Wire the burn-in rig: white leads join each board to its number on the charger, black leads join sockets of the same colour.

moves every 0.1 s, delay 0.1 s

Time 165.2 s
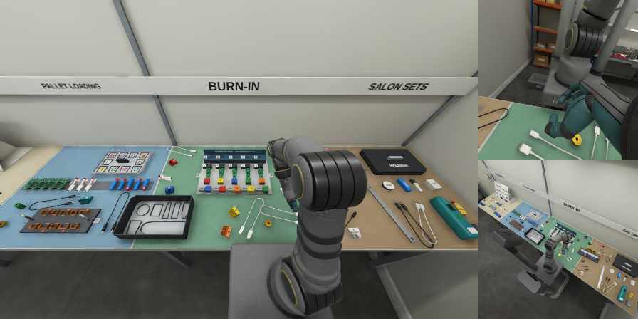C547 R554635321553584485472500404013t514521590i514557591m505537562e535552291 E500548

R500542499
R500544499
R500541499
R500535499
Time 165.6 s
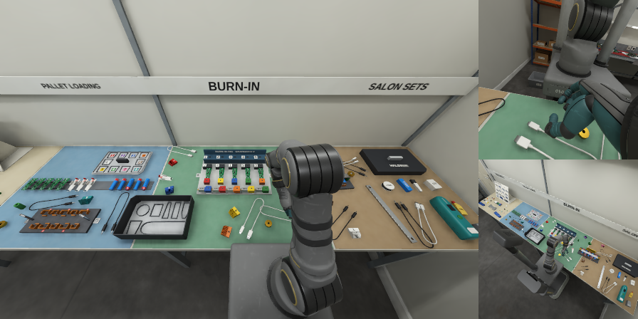C547 R554650321553583484472499404013t514521590i514557591m505537562e533556299 E500548

R500526500
R500517500
R501509500
R501504500
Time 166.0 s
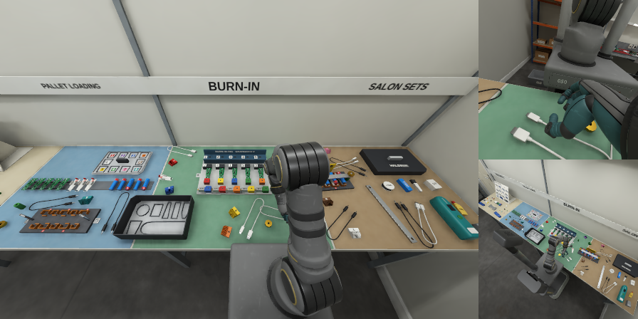C547 R554659321553584484472500404013t514521590i514557591m505537562e531561305 E500548

hold
hold
hold
R503506500506501499500
R506512499511501497500
